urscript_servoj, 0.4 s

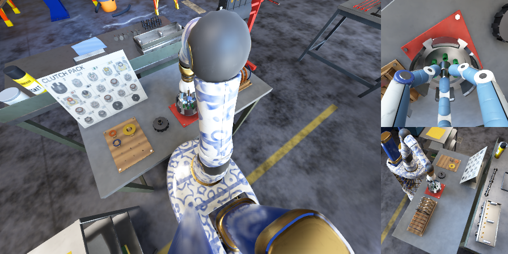R joints -3 10 -17 120 5 50 -55, 415 -78 136, 0 1 -100, 79 61 1, 15, tips 0 -15 147, 14 8 146, -13 8 147. Torso joints 534. Base. Camera -3 122 689, 42 -21 -88, -45 -89 0
servoj([-0.0563, 0.1818, -0.3032, 2.1028, 0.0816, 0.8687, -0.9522])
rq_move(228)
set_thumb([0.000, -0.015, 0.147])
set_index([0.014, 0.008, 0.146])
set_middle([-0.013, 0.008, 0.147])
set_torso([0.534])
set_base([0.000, 0.000, 0.0000])

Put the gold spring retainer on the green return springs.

servoj([-0.0582, 0.1806, -0.3020, 2.0989, 0.0803, 0.8734, -0.9480])
rq_move(221)
set_thumb([0.000, -0.018, 0.147])
set_index([0.016, 0.009, 0.147])
set_middle([-0.016, 0.010, 0.147])
